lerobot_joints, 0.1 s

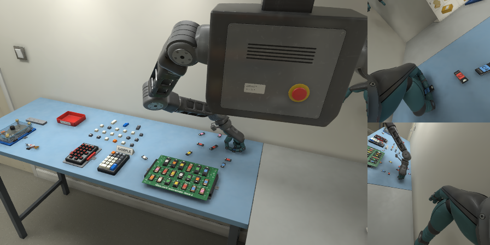R joints -5 127 -36 128 3 17 76, 353 -382 308, 1 -1 -100, 64 77 0, 96, tips 15 -12 123, 21 106 124, 4 106 125, -13 107 122. L joints 28 33 -71 84 77 -44 -65, 367 64 -4, 0 0 -100, 9 100 0, 5, tips 17 -32 106, 18 -61 108, 6 -43 74, -10 -40 66. Torso joints 577. Base. Camera -721 81 803, 83 19 -52, 23 -97 1
{"right_j1.pos": -5.2, "right_j2.pos": 127.4, "right_j3.pos": -36.4, "right_j4.pos": 128.1, "right_j5.pos": 3.0, "right_j6.pos": 17.3, "right_j7.pos": 76.3, "right_grip.pos": 100, "right_thumb_x.pos": 14.9, "right_thumb_y.pos": -12.0, "right_thumb_z.pos": 123.1, "right_index_x.pos": 21.1, "right_index_y.pos": 105.6, "right_index_z.pos": 124.2, "right_middle_x.pos": 4.0, "right_middle_y.pos": 106.3, "right_middle_z.pos": 125.3, "right_ring_x.pos": -12.5, "right_ring_y.pos": 106.7, "right_ring_z.pos": 121.6, "left_j1.pos": 27.8, "left_j2.pos": 33.4, "left_j3.pos": -71.4, "left_j4.pos": 83.6, "left_j5.pos": 76.8, "left_j6.pos": -44.2, "left_j7.pos": -64.6, "left_grip.pos": 5, "left_thumb_x.pos": 17.5, "left_thumb_y.pos": -31.9, "left_thumb_z.pos": 106.5, "left_index_x.pos": 18.0, "left_index_y.pos": -60.7, "left_index_z.pos": 107.8, "left_middle_x.pos": 6.3, "left_middle_y.pos": -43.2, "left_middle_z.pos": 74.2, "left_ring_x.pos": -10.0, "left_ring_y.pos": -40.5, "left_ring_z.pos": 66.3, "t1.pos": 576.5, "forward.pos": 0.0, "left.pos": 0.0, "turn_left.pos": 0.0}

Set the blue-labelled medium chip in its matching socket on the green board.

{"right_j1.pos": -5.2, "right_j2.pos": 127.4, "right_j3.pos": -36.4, "right_j4.pos": 128.2, "right_j5.pos": 3.0, "right_j6.pos": 17.3, "right_j7.pos": 76.3, "right_grip.pos": 100, "right_thumb_x.pos": 14.9, "right_thumb_y.pos": -12.0, "right_thumb_z.pos": 123.1, "right_index_x.pos": 21.1, "right_index_y.pos": 105.6, "right_index_z.pos": 124.2, "right_middle_x.pos": 3.9, "right_middle_y.pos": 106.3, "right_middle_z.pos": 125.3, "right_ring_x.pos": -12.6, "right_ring_y.pos": 106.7, "right_ring_z.pos": 121.6, "left_j1.pos": 27.7, "left_j2.pos": 33.4, "left_j3.pos": -71.4, "left_j4.pos": 83.5, "left_j5.pos": 76.8, "left_j6.pos": -44.1, "left_j7.pos": -64.7, "left_grip.pos": 4, "left_thumb_x.pos": 17.5, "left_thumb_y.pos": -32.3, "left_thumb_z.pos": 105.4, "left_index_x.pos": 18.0, "left_index_y.pos": -59.8, "left_index_z.pos": 106.8, "left_middle_x.pos": 6.3, "left_middle_y.pos": -43.2, "left_middle_z.pos": 71.2, "left_ring_x.pos": -10.0, "left_ring_y.pos": -40.5, "left_ring_z.pos": 63.3, "t1.pos": 576.5, "forward.pos": 0.0, "left.pos": 0.0, "turn_left.pos": 0.0}
